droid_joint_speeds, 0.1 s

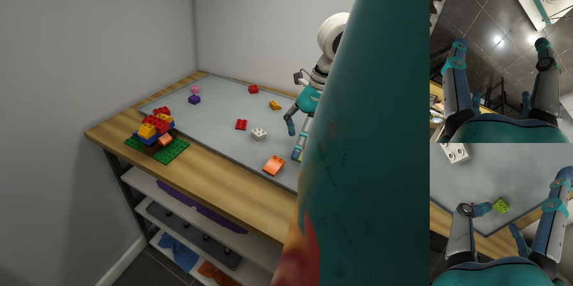R joints -46 76 1 122 60 -58 -159, 145 -516 72, 1 0 -100, -100 0 -1, 45, tips 0 -30 123, 94 0 110, 0 29 123, -96 0 109. L joints -55 49 40 137 -113 93 -88, 98 518 185, 0 0 -100, 0 -100 0, 126, tips 0 73 123, 73 0 123, 0 -73 123, -73 0 123. Torso joints 591. Base. Head -58 40. Camera 120 -72 375, 41 -65 -64, -85 -53 0

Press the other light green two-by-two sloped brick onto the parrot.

[0.02, -0.01, -0.03, 0.00, -0.02, 0.00, 0.01, 0.64, 0.000, 0.000, 0.000, 0.000, 0.000, 0.000, 0.000, 0.000, 0.000, 0.000, 0.000, 0.000, 0.00, 0.00, 0.00, 0.00, 0.00, 0.00, 0.00, 0.00, 0.000, 0.000, 0.000, 0.000, 0.000, 0.000, 0.000, 0.000, 0.000, 0.000, 0.000, 0.000, 0.000, 0.000, 0.000, 0.00, 0.00, 0.00]
